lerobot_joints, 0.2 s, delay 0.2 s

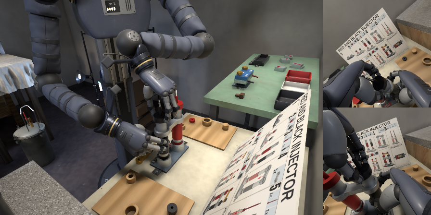R joints -3 15 -18 95 61 -38 11, 462 -41 105, -3 82 -58, 100 4 0, 31, tips 16 23 124, 24 69 125, 7 69 125, -10 43 56, -22 42 51. L joints 46 5 -77 100 10 -112 98, 459 -35 194, 0 0 -100, -91 -42 0, 35, tips 15 -23 124, 24 -73 125, 6 -72 125, -10 -40 64, -21 -39 57. Torso joints 839. Base. Camera 883 -253 475, -78 41 -47, 49 87 -6
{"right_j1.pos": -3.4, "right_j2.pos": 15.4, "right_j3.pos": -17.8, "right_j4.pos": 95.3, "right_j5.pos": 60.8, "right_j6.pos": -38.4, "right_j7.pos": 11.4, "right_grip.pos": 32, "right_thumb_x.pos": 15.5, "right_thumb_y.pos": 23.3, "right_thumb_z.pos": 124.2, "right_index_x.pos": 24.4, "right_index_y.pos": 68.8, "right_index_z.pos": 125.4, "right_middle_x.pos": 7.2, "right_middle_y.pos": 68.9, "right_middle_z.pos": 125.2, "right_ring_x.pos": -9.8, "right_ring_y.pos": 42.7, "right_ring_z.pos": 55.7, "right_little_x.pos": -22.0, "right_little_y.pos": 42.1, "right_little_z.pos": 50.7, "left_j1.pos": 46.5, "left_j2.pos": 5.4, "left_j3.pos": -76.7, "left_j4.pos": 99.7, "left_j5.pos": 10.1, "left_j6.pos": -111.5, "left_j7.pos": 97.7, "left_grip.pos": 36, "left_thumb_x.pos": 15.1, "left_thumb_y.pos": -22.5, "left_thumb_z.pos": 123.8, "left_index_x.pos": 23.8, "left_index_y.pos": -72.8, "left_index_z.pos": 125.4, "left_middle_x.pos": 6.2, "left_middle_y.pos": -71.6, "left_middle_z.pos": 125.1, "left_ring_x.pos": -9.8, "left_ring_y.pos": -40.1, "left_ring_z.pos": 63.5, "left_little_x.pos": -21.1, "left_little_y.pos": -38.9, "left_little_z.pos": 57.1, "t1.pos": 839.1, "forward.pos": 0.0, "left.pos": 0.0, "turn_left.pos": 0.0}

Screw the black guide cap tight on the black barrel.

{"right_j1.pos": -3.3, "right_j2.pos": 15.2, "right_j3.pos": -18.0, "right_j4.pos": 95.0, "right_j5.pos": 60.4, "right_j6.pos": -38.5, "right_j7.pos": 11.5, "right_grip.pos": 16, "right_thumb_x.pos": 16.4, "right_thumb_y.pos": 52.3, "right_thumb_z.pos": 115.2, "right_index_x.pos": 21.9, "right_index_y.pos": 52.8, "right_index_z.pos": 120.7, "right_middle_x.pos": 6.3, "right_middle_y.pos": 54.9, "right_middle_z.pos": 120.3, "right_ring_x.pos": -9.9, "right_ring_y.pos": 42.9, "right_ring_z.pos": 55.4, "right_little_x.pos": -21.7, "right_little_y.pos": 42.1, "right_little_z.pos": 50.6, "left_j1.pos": 48.9, "left_j2.pos": 11.3, "left_j3.pos": -79.7, "left_j4.pos": 104.8, "left_j5.pos": 13.4, "left_j6.pos": -101.0, "left_j7.pos": 88.2, "left_grip.pos": 21, "left_thumb_x.pos": 18.1, "left_thumb_y.pos": -49.8, "left_thumb_z.pos": 115.9, "left_index_x.pos": 22.6, "left_index_y.pos": -57.6, "left_index_z.pos": 121.3, "left_middle_x.pos": 5.3, "left_middle_y.pos": -56.4, "left_middle_z.pos": 120.0, "left_ring_x.pos": -9.7, "left_ring_y.pos": -40.1, "left_ring_z.pos": 58.3, "left_little_x.pos": -20.8, "left_little_y.pos": -39.7, "left_little_z.pos": 53.1, "t1.pos": 838.2, "forward.pos": 0.0, "left.pos": 0.0, "turn_left.pos": 0.0}
